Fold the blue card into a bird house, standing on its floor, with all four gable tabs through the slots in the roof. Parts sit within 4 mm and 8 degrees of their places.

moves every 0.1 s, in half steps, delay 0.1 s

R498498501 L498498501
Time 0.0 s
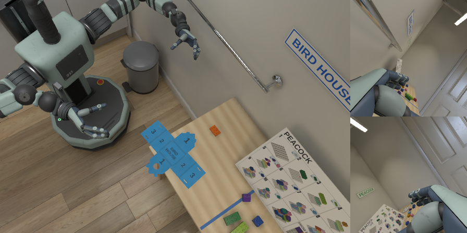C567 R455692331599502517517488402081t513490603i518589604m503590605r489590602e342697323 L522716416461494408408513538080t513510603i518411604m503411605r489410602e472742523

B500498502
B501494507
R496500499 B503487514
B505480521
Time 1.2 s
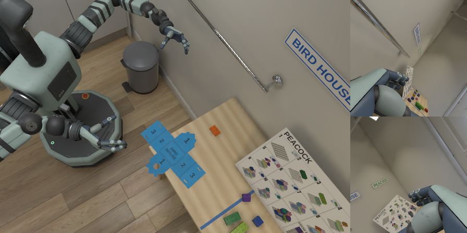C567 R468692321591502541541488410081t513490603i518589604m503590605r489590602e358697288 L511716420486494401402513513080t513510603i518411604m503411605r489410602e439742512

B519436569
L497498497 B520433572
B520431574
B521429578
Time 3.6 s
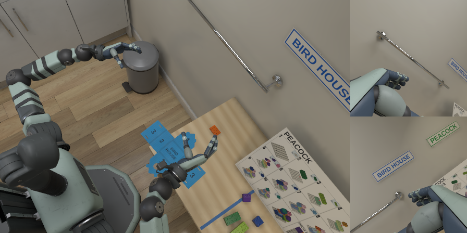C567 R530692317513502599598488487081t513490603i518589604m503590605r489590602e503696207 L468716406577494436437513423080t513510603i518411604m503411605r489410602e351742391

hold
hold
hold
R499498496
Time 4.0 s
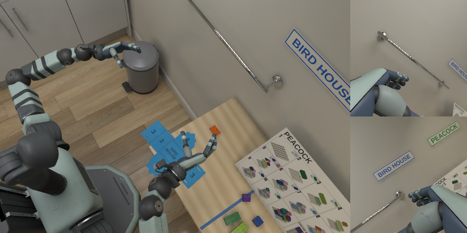C567 R529692318513502599598488487081t513490603i518589604m503590605r489590602e503696207 L467716407576494436437512423080t513510603i518411604m503411605r489410602e351742391

R499492498e500492500 L499490498e500492500
R498480499e500482500 L498478499e500480500
R499466496e502470501 L499466496e500466500
R499456496e500460500 L499458496e501458502
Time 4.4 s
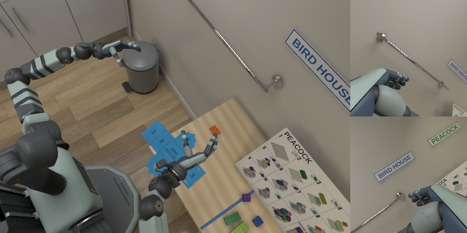C567 R529689318513502599598488487081t513490603i518589604m503590605r489590602e503695207 L467714407576494436437513423080t513510603i518411604m503411605r489410602e351740391

R499446496e498454501 L499444498e502454501
R498450499e499456502 L499450498e502456501
R499456498e501458502 L499454498e502456501
R499460498e502458501 L499460498e500458500
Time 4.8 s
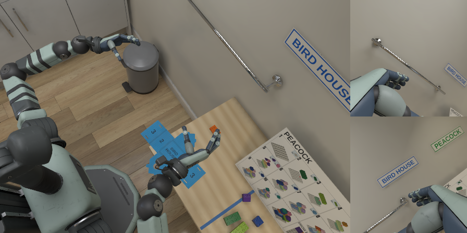C567 R529679318513502599598488487081t513490603i518589604m503590605r489590602e503686207 L468703406576494436437512423080t513510603i518411604m503411605r489410602e352731391

R499454496e500456500 L499454498e500454500
R499456496e500458500 L497456497e500456500
R499458496e501460502 L499458496e500458500
R499460498e502460501 L499458496e501458502
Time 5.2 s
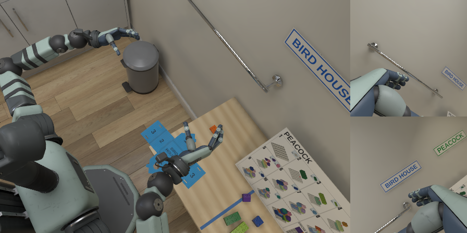C567 R529670318513502599598488487081t513490603i518589604m503590605r489590602e503677207 L467695406576494436437512423080t513510603i518411604m503411605r489410602e352722391

R499458498e502458501 L499456498e501456502
R499456498e501456502 L499456498e500454500
R497456497e500458500 L499456498e500456500
R497458497e500460500 L499458496e500458500
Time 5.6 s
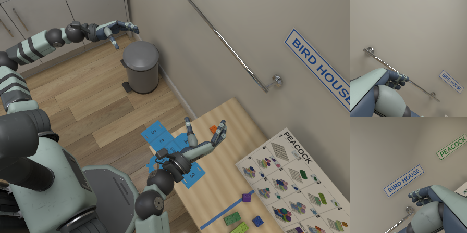C567 R530661318513502599598488487081t513490603i518589604m503590605r489590602e503668207 L468685407576494436437513423080t513510603i518411604m503411605r489410602e352713391

R499460496e502462501 L497458497e500460500
R499462498e502460501 L499460498e500458500
R499470498e504462501 L499468498e500460500
R499482496e504476501 L499482498e500472500
